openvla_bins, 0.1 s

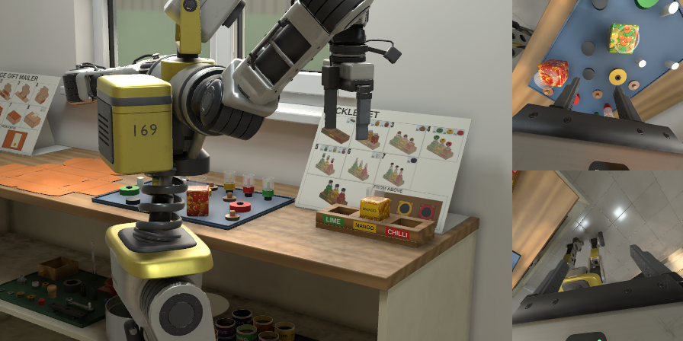R 164 -79 1441, -1 97 23, 37 21 -90, 110. L -180 -65 2111, 0 97 22, 8 -22 97, 60. Base. Camera 1427, 1 -97 -23

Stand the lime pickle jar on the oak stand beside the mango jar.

128 128 128 128 128 128 255 112 127 137 128 124 127 140 128 128 128
